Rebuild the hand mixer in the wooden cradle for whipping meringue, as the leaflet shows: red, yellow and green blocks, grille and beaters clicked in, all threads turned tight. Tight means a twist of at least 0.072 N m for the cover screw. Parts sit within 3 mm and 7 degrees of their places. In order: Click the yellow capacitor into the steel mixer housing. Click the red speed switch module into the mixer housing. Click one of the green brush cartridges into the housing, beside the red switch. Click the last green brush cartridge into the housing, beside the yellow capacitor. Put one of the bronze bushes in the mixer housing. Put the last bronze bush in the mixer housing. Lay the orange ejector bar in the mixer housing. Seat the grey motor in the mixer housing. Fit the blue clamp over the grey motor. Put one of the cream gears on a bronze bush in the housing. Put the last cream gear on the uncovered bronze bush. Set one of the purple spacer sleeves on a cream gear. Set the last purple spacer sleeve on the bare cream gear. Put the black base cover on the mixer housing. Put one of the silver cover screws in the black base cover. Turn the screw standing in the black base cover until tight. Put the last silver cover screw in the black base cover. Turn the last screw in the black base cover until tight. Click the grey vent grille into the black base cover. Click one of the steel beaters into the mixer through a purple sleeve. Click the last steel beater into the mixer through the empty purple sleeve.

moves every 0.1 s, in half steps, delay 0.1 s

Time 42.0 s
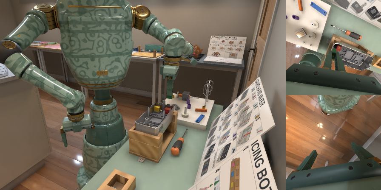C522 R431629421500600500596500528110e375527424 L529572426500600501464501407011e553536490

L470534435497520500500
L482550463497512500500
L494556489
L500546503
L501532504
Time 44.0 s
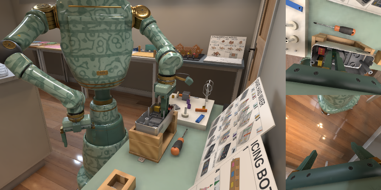C522 R431629421500600500596500528110e375527424 L525587417500600500455500411011e541545486

L500510500
L500512500
L500516500
L500518500
L501518502
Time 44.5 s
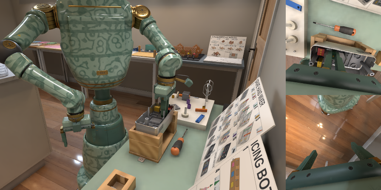C522 R430629421500600500596500528110e375527424 L524589417500600500455500411011e540545486

hold
L501508502
L500504500e494508502
L500500500
L500498500
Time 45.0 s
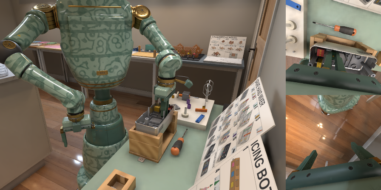C522 R430629421500600500596500528110e375527424 L525589417500600500455500411011e540546486

L500496500
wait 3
L500496500499498498511
hold
L500498503500500500500
L500500503
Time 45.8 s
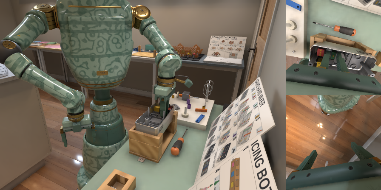C522 R430629421500600500596500528110e375527424 L525589417501600500455500411022e540546486

hold
hold
L500476500
L501452502
L505436514
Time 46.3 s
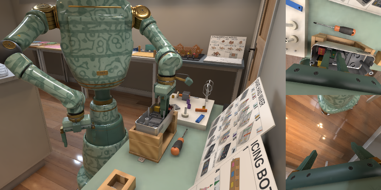C522 R431629421500600500596500528110e375527424 L525584417501600500455500411022e542544486

L512436529
L527460558
L540488585
L545508599e555504591
L547514600e545504599
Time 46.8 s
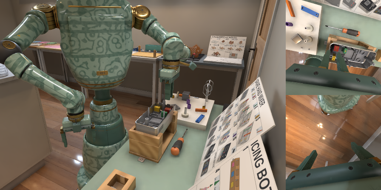C522 R431629421500600500596500528110e375527424 L532576433501600499455499411022e556540499

L545518599e541500602
L547520600501498502500e536492606
L547522600e531486610
L547522600e525476612
L547522600503498500500e521466613
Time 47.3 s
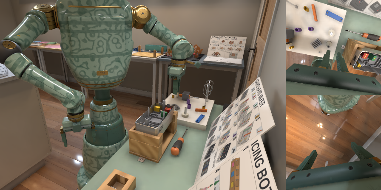C522 R431629421500600500596500528110e375527424 L545581460500600499456499410022e565537529

L547520600e518452609
L546520596e512444604
L544518590e496460596
L542518591500500500500e471488598
L543520596e450512602
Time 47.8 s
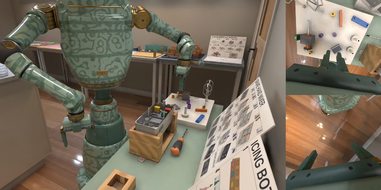C522 R431629421500600500596500528110e375527424 L556586484500600499456499410022e564528557

L547520600502498499500e436522597
L547520600e423534587
L543524596e421536571
L539528591e427526556
L530534572e441522538
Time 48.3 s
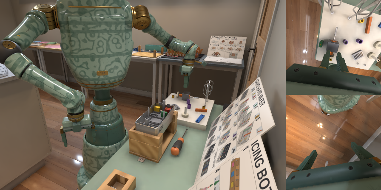C522 R430629421500600500596500528110e375527424 L568591509500600499456499410022e545535579

L520538553e455524520
L511536527e471522505
L503528510e485518497
L498518501
hold
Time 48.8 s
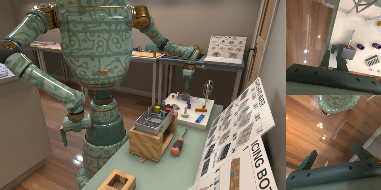C522 R431629421500600500596500528110e375527424 L571600516500600500456500410022e538540581

hold
hold
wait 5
L503500500500504500497
L504500502500510500500
L506500501500512500500
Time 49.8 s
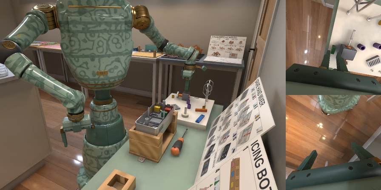C522 R431629421500600500596500528110e375527424 L572600516500600500452500412019e538540581

L504502499500510500500
L502506499500506500500
L500512500
L498520501
L498524501
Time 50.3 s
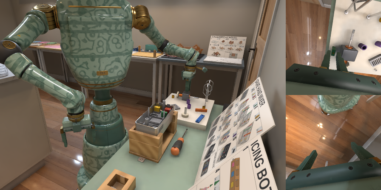C522 R431629421500600500596500528110e375527424 L572603516500600500449500414019e538541580

L500522500
L500518500
L500510500
hold
hold
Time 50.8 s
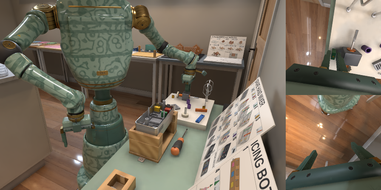C522 R431629421500600500596500528110e375527424 L572606516500600500449500414019e537543579

L498500501500500500481
hold
hold
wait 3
L500480500
L500458500e510482507
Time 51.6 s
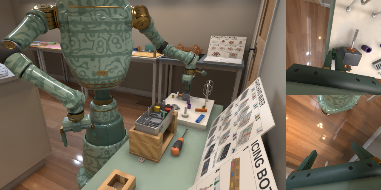C522 R431629421500600500596500528110e375527424 L572606516500600500449500414011e537542579

L499434496e520470510
L492420486
L476428458
L458444432
L449462413
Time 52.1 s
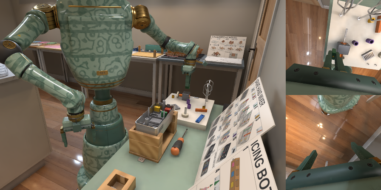C522 R431629421500600500596500528110e375527424 L567588508501600500449500414011e548532578

L445474409500498503500
L445478409e575468417
L443480410498498501500e571462408
L448482419e561460408
L455482428498498501500e541478416
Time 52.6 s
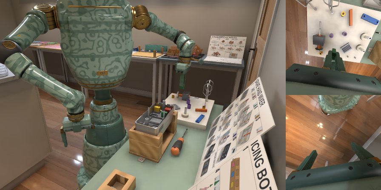C522 R431628421500600500596500528110e375527424 L554583487501600501450501413011e567522555

L459484433e513526425
L453482423498498501500e494562414
L445480411498498501500e490560395
L441478407
L442478408500498500500
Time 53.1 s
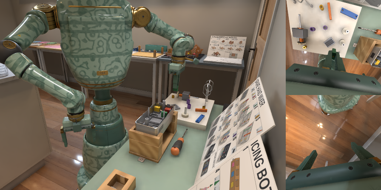C522 R431629421500600500596500528110e375527424 L542578467500600500452500412011e567533530

L443478410
L443476410498498501500
L443478410
L445482411497498500500e456508400
L445488411e447508407
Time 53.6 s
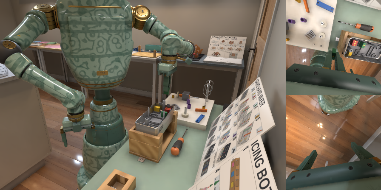C522 R431629421500600500596500528110e375527424 L525572440500600501454500411011e559537500

L444500414498498501500e441510417
L453520425e437520435
L463540442497498500500e440534461
L480552470e453540488
L494552492e469538509
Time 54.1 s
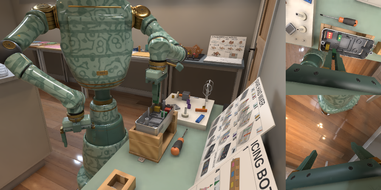C522 R430629420500600500596500528110e375527424 L514577422500600501455501411011e543542485

L501542502
L502528503
L500514503
hold
hold
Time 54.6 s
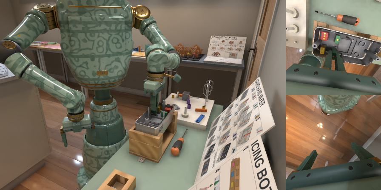C522 R431629421500600500596500528110e375527424 L514585422500600500455500411011e541546487

hold
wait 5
L500500500
L502504499
L500508497
L500510500499500498500
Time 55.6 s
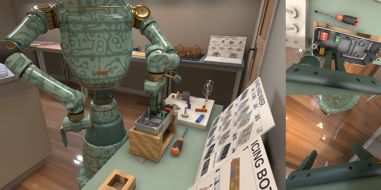C522 R431629421500600500596500528110e375527424 L514587422500600500455500411011e540547487

L500510500
L500508500
L500510500
L500512500
L500514500
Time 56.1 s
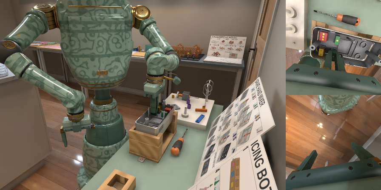C522 R430628421500600500596500528110e375527424 L514588422500600499455500411011e540548488

L500518500
L500518500
hold
hold
L500506500
L500500500
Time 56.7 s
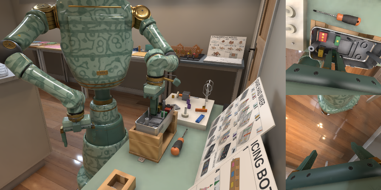C522 R431629421500600500596500528110e375527424 L514589422500600500455500411011e539548488

L500498500
L500496500
hold
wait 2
L500496500500500500511
hold
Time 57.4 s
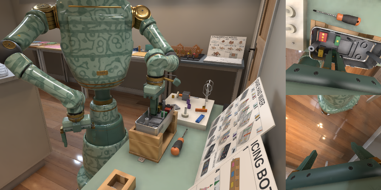C522 R431629421500600500596500528110e375527424 L514589422500600500455500411022e539548488

hold
hold
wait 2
L501476502
L501452504
L505440516
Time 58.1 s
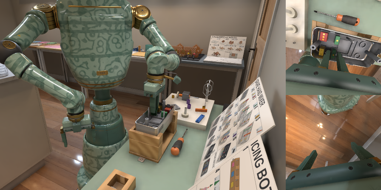C522 R431629421500600500596500528110e375527424 L515584422500600499455500411022e542545487

L513442533
L525466562e552482541
L534496587e553500573
L538516599e549508591
L538522599e543506598
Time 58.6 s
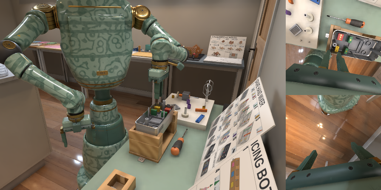C522 R431629421500600500596500528110e375527424 L521578439500600499455499411022e555542501

L538526599e539502604
L537526600e534494607
L538526602e530486611
L540526601e525474615
L540528601e524460613
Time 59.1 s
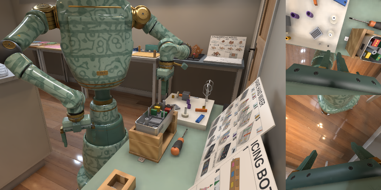C522 R431629421500600500596500528110e375527424 L531584465500600499455499411022e563539530

L540526601503498500500e522444611
L540524598e524422600
L539522594e534378574
L529518574e540362532
L521512550499500498500e542352473
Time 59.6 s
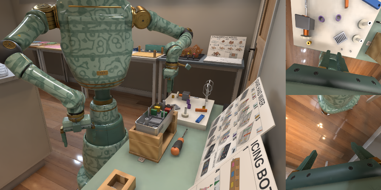C522 R431628421500600500596500528110e375527424 L542591491500600500455500411022e571514552

L514508535500500500500e537342424
L507508532e517374424
L511506534e504420459
L517510545
L524518565
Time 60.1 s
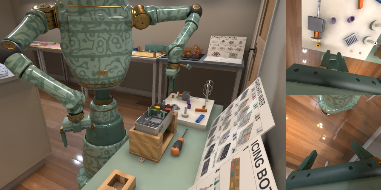C522 R430629421500600500596500528110e375527424 L545593499500600500455500411022e575486538

L526528571
L519536558
L512538539
L507530520
L502520506
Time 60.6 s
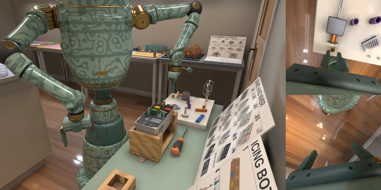C522 R431629421500600500596500528110e375527424 L550602512500600500455500411022e575486540

L498510501
hold
hold
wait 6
L500512500500500500506
L500524500
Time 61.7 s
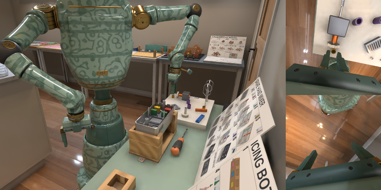C522 R431629421500600500596500528110e375527424 L549604512500600500455500411022e575489542

L500526500
L500522500
L498512501
hold
hold
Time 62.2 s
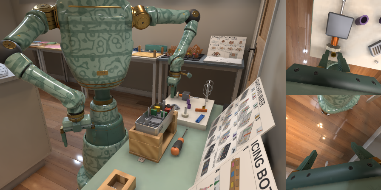C522 R431629421500600500596500528110e375527424 L549609512500600500455500411028e575495545

L500500500
L500500500500500500479
hold
hold
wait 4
Le502504509
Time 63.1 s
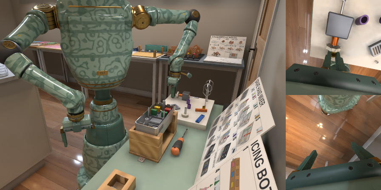C522 R431629421500600500596500528110e375527424 L549609512500600500455500411014e575495545

hold
Re500502500 Le499506511
L500500500
hold
Re500500500 L498494501500502500500e498498507
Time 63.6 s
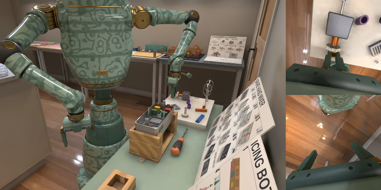C522 R431629421500600500596500528110e375527424 L549609512500600500455500410014e575496547

L498476501
L499454496
L500430490
L501418472
L503432438
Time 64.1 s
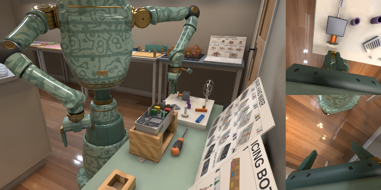C522 R431629421500600500596500528110e375527424 L550595509500600500455500411014e574483546

L502456410
L502474395
L500480392
L496482392
L491482393e483652465
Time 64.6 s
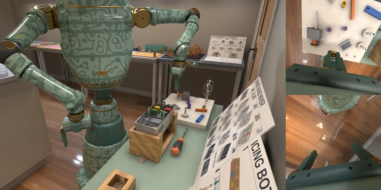C522 R431629421500600500596500528110e375527424 L550587482499600500455500411014e574507545

L487482391
L483482389
L478482393
L477480394
L472480395
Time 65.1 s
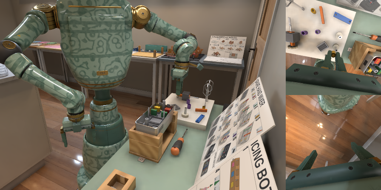C522 R431629421500600500596500528110e375527424 L546583456500600500455500411014e567532522

L466482397
L463482400
L460482402
L453482405
L447484407e441502407
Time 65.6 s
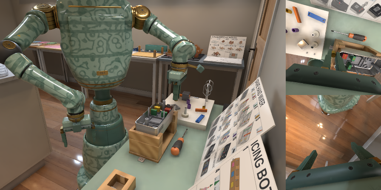C522 R431629421500600500596500528110e375527424 L536578429500600500455500411014e556535494

L442484408
L439486411
L439488413
L441498419
L449522431
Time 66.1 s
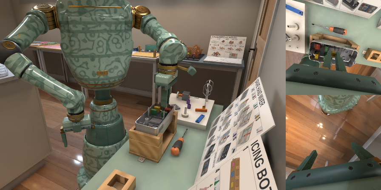C522 R431629421500600500596500528110e375527424 L520574405499600501455500411014e537531471

L463546448e429506464
L482558473e452518487
L498558494e478522501
L504546502
L504530502
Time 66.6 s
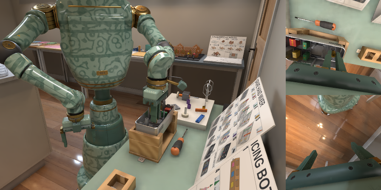C522 R431629421500600500596500528110e375527424 L514587396499600500455500411014e526534467

L503514500
L501504502
hold
hold
hold
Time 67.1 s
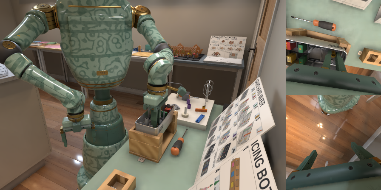C522 R431629421500600500596500528110e375527424 L514589396500600500455500411014e526535467

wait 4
L500500500
L498504501
L498508501
L500510503
L498510501
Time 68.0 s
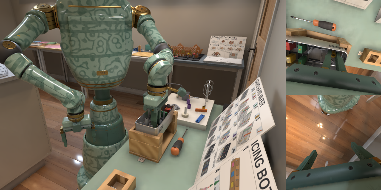C522 R431629421500600500596500528110e375527424 L514590396500600500455500411014e525535467

L500510500
L500510500
hold
hold
L500502503500500500514
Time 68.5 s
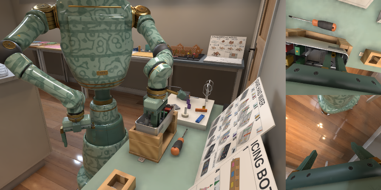C522 R430629421500600500596500528110e375527424 L514592396500600500455500411014e525535467

hold
hold
hold
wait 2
L500480500
L500460500
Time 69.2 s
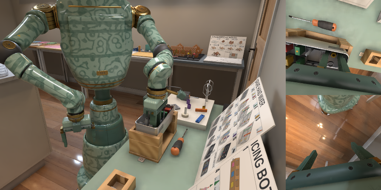C522 R431629421500600500596500528110e375527424 L514592396500600500455500411028e525535467

L500450500
L498450501
L498450501
L502452503
L516454518502494499500
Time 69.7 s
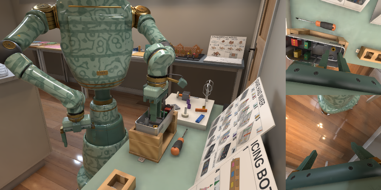C522 R430629421500600500596500528110e375527424 L514578396500600499455499411028e528532467

L534460534502488499500
L544476547502478499500
L549492553500470497500
L550502555500468497500
L550504552500468497500
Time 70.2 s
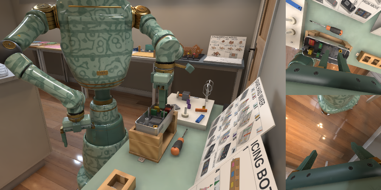C522 R431629421500600500596500528110e375527424 L524572406502600499472500404028e542533476

L550504552500466497500
L550502555500466497500
L550502555502466496500
L549502553502466496500
L549504553503466498500
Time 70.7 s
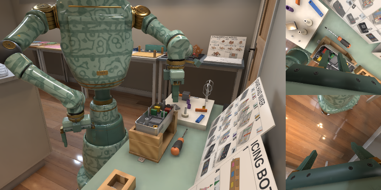C522 R431629421500600500596500528110e375527424 L538573422506600500506499400028e555532490

L549504553503468498500
L549502553502468496500
L549502553502466496500e529492551
L550502552503466498500
L549502553503468498500
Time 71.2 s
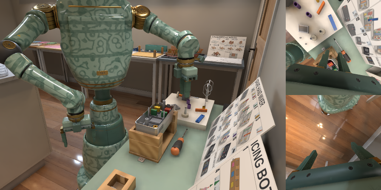C522 R431629421500600500596500528110e375527424 L550573434509600503533500406028e564529503

L549502553502468496500
L549502553502466496500
L549502553503466498500
L549502553503468498500
L549502553503468498500
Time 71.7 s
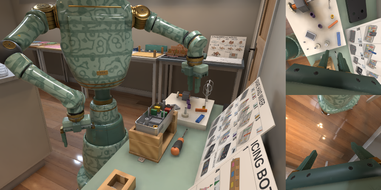C522 R431629421500600500596500528110e375527424 L565574450510599508563500422028e570523517

L549502553503468498500
L547502555503468498500
L546502553503466498500
L549504553503466498500
L550510555503470498500
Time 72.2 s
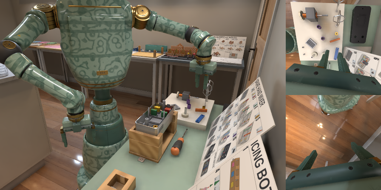C522 R431629421500600500596500528110e375527424 L576575463509599513582500442028e574516529

L546536553502478499500
L540564545502486499500
L524582527
L507586510500498500500
L498578501
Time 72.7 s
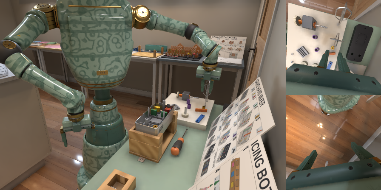C522 R431629421500600500596500528110e375527424 L586592474507598516589500455028e573518534

L497564500
L497544500
L498528501
L500512500
hold
